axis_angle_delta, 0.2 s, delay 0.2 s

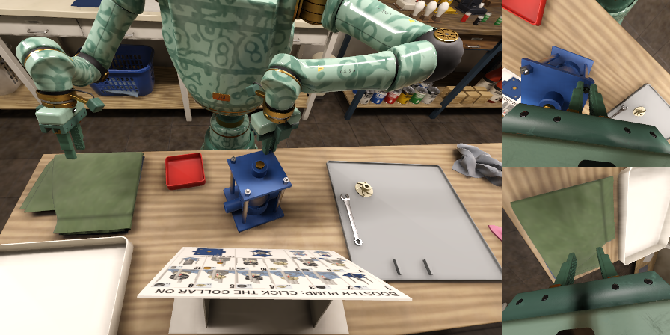R 445 -316 172, 34 -2 -94, 91 25 33, 38. L 355 176 193, -1 0 -100, -59 81 1, 12. Base. Camera 770 148 660, -59 -2 -81, -14 99 8

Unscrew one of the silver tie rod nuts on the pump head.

right position: 0.0 0.0 0.0
left position: 0.0 0.0 0.0; gripper: 2.7
base: 0.0 0.0 0.0
